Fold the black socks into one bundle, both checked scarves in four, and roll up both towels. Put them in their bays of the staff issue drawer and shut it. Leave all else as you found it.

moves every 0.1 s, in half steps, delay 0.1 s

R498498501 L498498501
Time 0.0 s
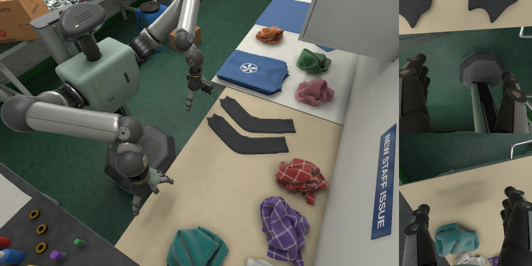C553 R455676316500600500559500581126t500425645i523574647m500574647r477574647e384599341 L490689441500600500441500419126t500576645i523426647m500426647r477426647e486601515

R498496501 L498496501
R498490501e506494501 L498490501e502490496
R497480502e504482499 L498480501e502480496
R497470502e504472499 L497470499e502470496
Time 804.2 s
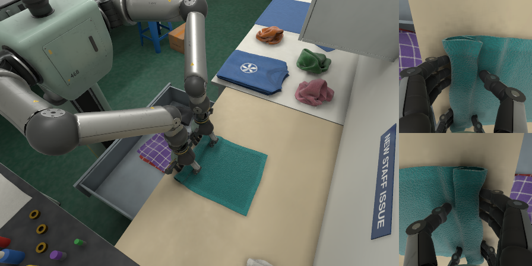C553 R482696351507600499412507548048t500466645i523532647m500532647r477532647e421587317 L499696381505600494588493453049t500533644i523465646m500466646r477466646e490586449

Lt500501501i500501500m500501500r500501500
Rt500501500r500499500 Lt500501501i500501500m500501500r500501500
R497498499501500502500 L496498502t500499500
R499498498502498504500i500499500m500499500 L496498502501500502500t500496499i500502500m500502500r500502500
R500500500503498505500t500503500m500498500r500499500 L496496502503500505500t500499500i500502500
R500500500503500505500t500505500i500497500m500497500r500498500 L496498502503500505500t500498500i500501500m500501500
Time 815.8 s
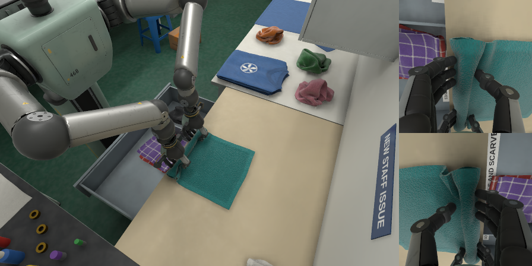C553 R472694355510600498412510547033t500474645i523525646m500525646r477525646e418585313 L490694386508599493587490453032t500525645i523476646m500475646r477476646e491579453

R499498498498500496500t500495500i500504500m500505500r500505500 L500498500498500496500t500505500i500496500m500496500r500495500
R499498498498500496500t500498500i500501500m500502500r500502500 L500498500498500496500t500502500i500499500m500499500r500498500
R500496500498500496500t500495500i500504500m500505500r500505500 L498498501498500496500t500505500i500495500m500496500r500496500
R498494501t500493500i500507500m500507500r500507500 L498496501t500507500i500493500m500493500r500494500
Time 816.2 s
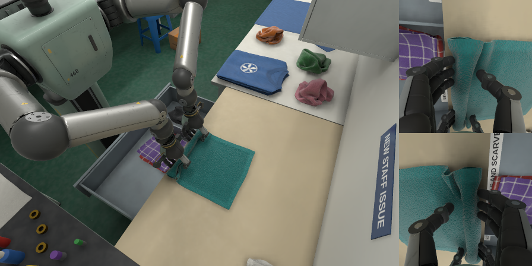C553 R472694355512599496413513547041t500470645i523529646m500529647r477529646e418584313 L490694386510599491587487453039t500529645i523473646m500472647r477472646e491579453

R496490497m500506500r500506500 L500488504t500508500i500492500m500492500r500493500
R493484495 L499482507
R491480496 L498480508m500497500
R491478496501500502500 L498478508501500502500i500499500
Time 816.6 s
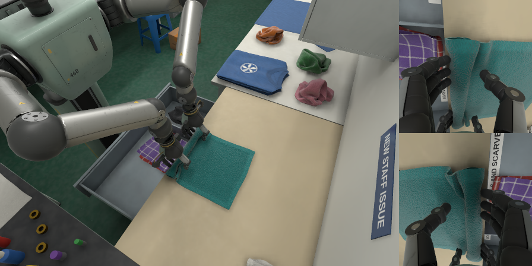C553 R472692354513599496413514547053t500464645i523535646m500535647r477535646e417583312 L490692387511599491587486453053t500536645i523466646m500465647r477466646e491578455

R493478495 L500478509
R493480495501500502500 L500480509501500502500
R493480495501500502500 L500480509
R491482496 L498482510501500502500
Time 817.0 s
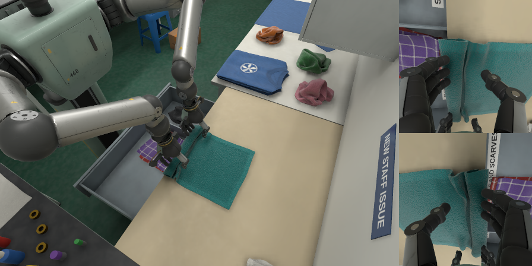C553 R471688353512599496413512547054t500464645i523535646m500535647r477535646e415580310 L490687389510599491587487453055t500537645i523465646m500465646r477465646e491575457

R494488497 L497488506
hold
hold
L500500500
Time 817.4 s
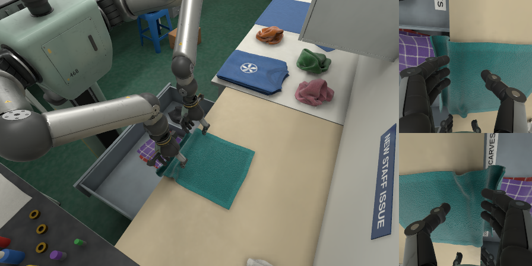C553 R470686352512599497413512547054t500463645i523535646m500535647r477535646e414579309 L490685390509599492587488453055t500537645i523465646m500465646r477465646e491574459

hold
hold
R499498503
R501498502
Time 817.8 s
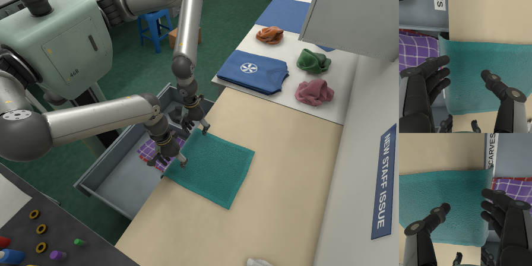C553 R470686352512599497413512547054t500463645i523535646m500535647r477535646e414579309 L490685390509599492587488453055t500537645i523465646m500465646r477465646e491574459

hold
hold
hold
hold
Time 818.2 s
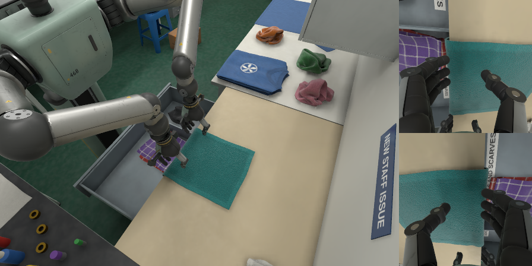C553 R470686352512599497413512547054t500463645i523535646m500535647r477535646e414579310 L490685390509599492587488453055t500537645i523465646m500465646r477465646e491574459

hold
hold
hold
hold
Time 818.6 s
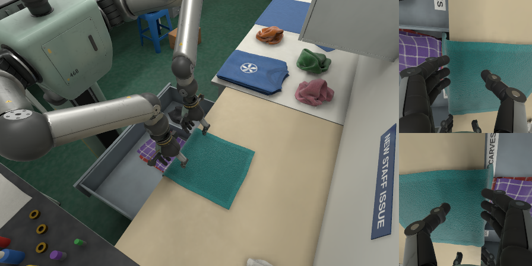C553 R470686352512599497413512547054t500463645i523535646m500535647r477535646e414579310 L490685390509599492587488453055t500537645i523465646m500465646r477465646e491574459

hold
hold
hold
hold
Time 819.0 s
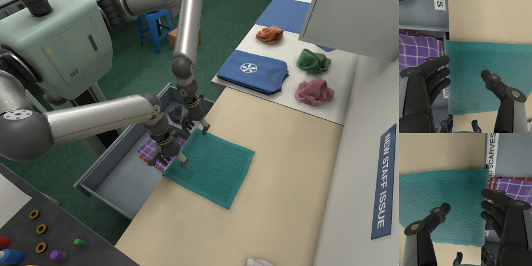C553 R470686352512599497413512547054t500463645i523535646m500535647r477535646e414579310 L490685390509599492587488453055t500537645i523465646m500465646r477465646e491574459

hold
hold
hold
hold
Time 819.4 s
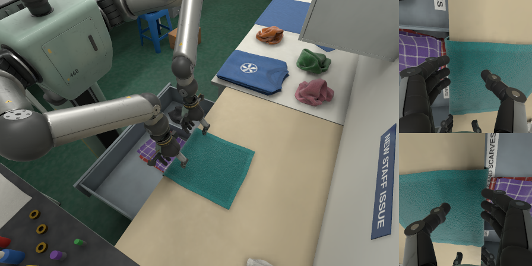C553 R470686352512599497413512547054t500463645i523535646m500535647r477535646e414579310 L490685390509599492587488453055t500537645i523465646m500465646r477465646e491574459

hold
hold
hold
hold
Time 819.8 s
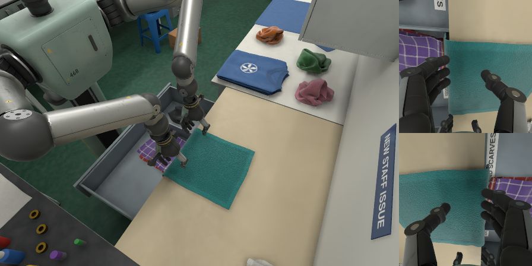C553 R470686352512599497413512547054t500463645i523535646m500535647r477535646e414579310 L490685390509599492587488453055t500537645i523465646m500465646r477465646e491574459

hold
hold
hold
hold
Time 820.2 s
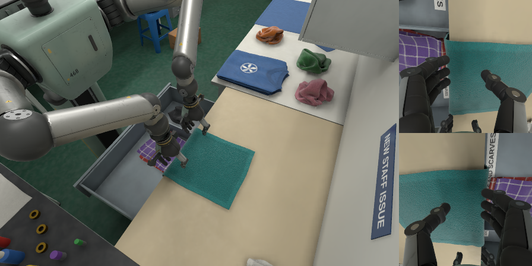C553 R470686352512599497413512547054t500463645i523535646m500535647r477535646e414579310 L490685390509599492587488453055t500537645i523465646m500465646r477465646e491574459

hold
hold
hold
R514500492501500502500 L516500492501500502500e496500484
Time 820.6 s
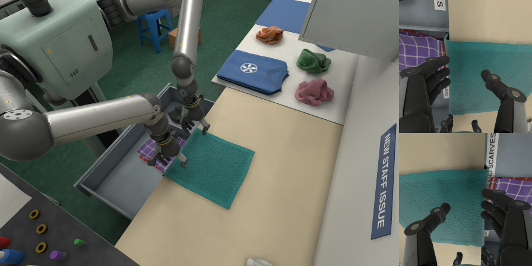C553 R470686352512599497413512547054t500463645i523535646m500535647r477535646e414579310 L490685390509599492587488453055t500537645i523465646m500465646r477465646e491574459

R531502481502500504500 L534502482
R538504478502500504500 L541502478502500504500
R539504479502500504500 L539502479502500504500
R539504479502500504500 L537502480502500504500
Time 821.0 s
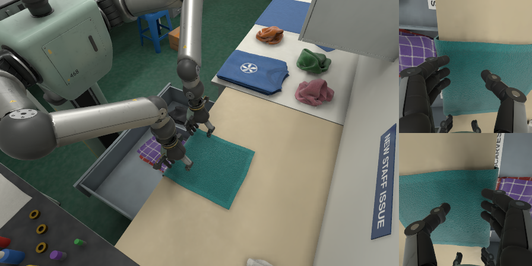C553 R476686349510600498412510547054t500463645i523535646m500535647r477535646e416580311 L496686387507599493587490453055t500537645i523465646m500465646r477465646e490574456

R538504478 L537502480
R536504478501500502500 L539502479501500502500
R537502480502500504500 L539502479501500502500
R539502479502500504500 L538504478502500504500
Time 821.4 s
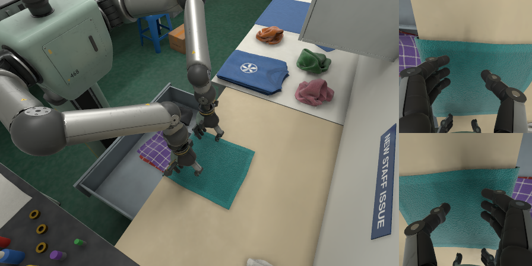C553 R485687345507600499412507547054t500463645i523535646m500535647r477535646e419582315 L505687382505600494588493452055t500537645i523465646m500465646r477465646e489576450

R538504478 L537504480
R533506480501500502500 L535504486503500501500
R526508481502500504500 L533506489501500502500e495532469
R525510482 L532508492501500502500e496532475
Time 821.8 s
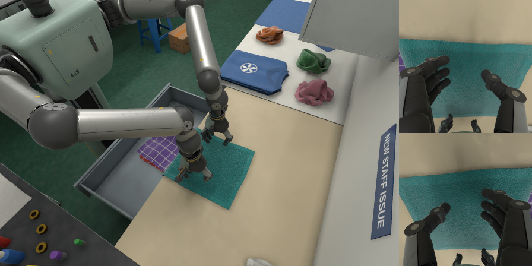C553 R493689340505600500412504547054t500463645i523535646m500535647r477535646e424585320 L514688378503600496588495452055t500537645i523465646m500465646r477465646e488580444

R526510481501500502500 L533510494501500502500
R526510481 L533508494501500502500
R525510482501500502500 L532508492501500502500
R525510482501502502500 L532510492e485542463
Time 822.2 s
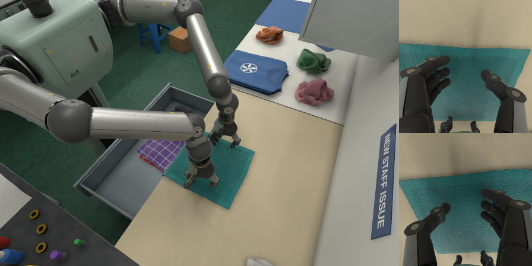C553 R500691336503600502412502547054t500463645i523535646m500535647r477535646e428589327 L521690376501600496588498452055t500537645i523465646m500465646r477465646e487585438

R523510483501502502500 L528510494501500502500
R513510491 L517510498
R503508496 L504508500
R494510501 L496510500
